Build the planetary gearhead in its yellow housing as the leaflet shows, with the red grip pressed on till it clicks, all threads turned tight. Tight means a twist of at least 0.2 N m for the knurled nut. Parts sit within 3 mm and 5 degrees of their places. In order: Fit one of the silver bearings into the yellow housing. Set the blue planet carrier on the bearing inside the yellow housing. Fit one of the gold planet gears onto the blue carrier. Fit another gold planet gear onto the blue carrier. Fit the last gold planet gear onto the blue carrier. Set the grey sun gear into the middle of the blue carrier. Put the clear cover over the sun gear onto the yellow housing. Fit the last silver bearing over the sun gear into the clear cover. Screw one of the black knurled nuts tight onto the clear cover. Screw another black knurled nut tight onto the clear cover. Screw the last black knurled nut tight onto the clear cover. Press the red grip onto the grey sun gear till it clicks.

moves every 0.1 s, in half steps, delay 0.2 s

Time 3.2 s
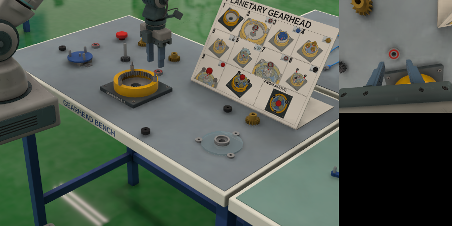C530 R488696677500600500562500422046e445574634

hold
hold
hold
R503510500
R506522501499498498500
R506530501
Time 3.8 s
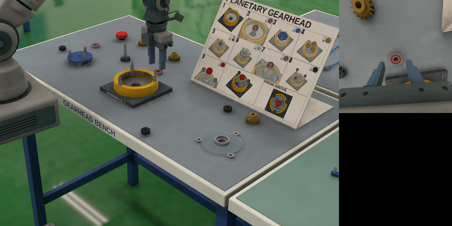C530 R489697678500600500562500422046e445575635

R502528503
R501516502
R500506500500500500460
R500500500500500500460
R500500500500500500469
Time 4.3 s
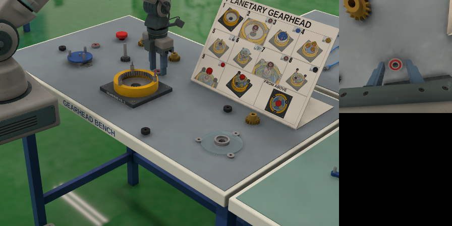C530 R490703678501600500563500422041e447579637

R500500500
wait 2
R498484497
R494466489
R486438475500502500500
R479420459500506500500
R468410439500508500500
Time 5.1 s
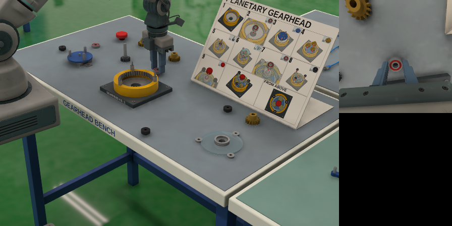C530 R489700678501600500563499422031e446577636

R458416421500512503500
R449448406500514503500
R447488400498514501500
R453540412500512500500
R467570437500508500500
